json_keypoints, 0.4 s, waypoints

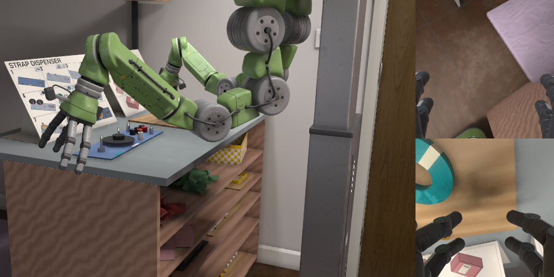R 644 -413 89, 40 -12 -91, 30 95 0, 52, tips 18 -34 147, 18 34 146, -18 33 146, -18 -34 146. L 425 541 133, 30 30 -91, 82 -57 8, 126, tips 18 74 147, 18 -74 147, -18 -74 147, -18 74 147. Base. Camera -258 1430 449, 34 -91 -24, -93 -36 3
{"right": {"points": [595.8, -398.8, 197.9, 633.7, -447.9, 89.0, 655.1, -379.0, 89.3], "thumb": [18.5, -34.1, 146.5], "index": [18.4, 34.0, 146.2], "middle": [-18.4, 33.3, 146.3], "ring": [-18.4, -33.9, 146.1]}, "left": {"points": [389.4, 505.6, 241.7, 484.9, 499.2, 138.8, 365.7, 582.9, 126.8], "thumb": [18.4, 74.0, 146.6], "index": [18.4, -74.1, 146.5], "middle": [-18.4, -74.1, 146.5], "ring": [-18.4, 74.1, 146.5]}, "base": [0.0, 0.0, 0.000]}

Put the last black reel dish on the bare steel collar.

{"right": {"points": [605.1, -535.3, 189.5, 631.5, -595.6, 82.8, 670.6, -535.1, 82.6], "thumb": [18.5, -33.9, 146.5], "index": [18.4, 33.7, 146.2], "middle": [-18.4, 33.4, 146.1], "ring": [-18.4, -33.6, 145.9]}, "left": {"points": [389.4, 505.2, 241.9, 484.8, 498.9, 139.0, 365.6, 582.5, 127.0]}}
